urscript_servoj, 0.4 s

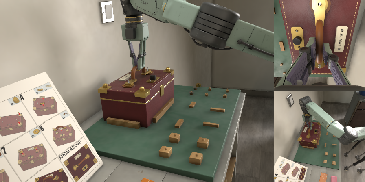R joints -47 113 81 75 70 104 56, 789 61 1003, 0 0 -100, 100 4 0, 14. Torso joints 591. Camera 333 851 1223, 48 -81 -34, -87 -48 -8
servoj([-0.8193, 1.9652, 1.4196, 1.3077, 1.2193, 1.8074, 0.9706])
rq_move(226)
set_torso([0.591])

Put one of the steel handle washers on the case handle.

rq_move(204)
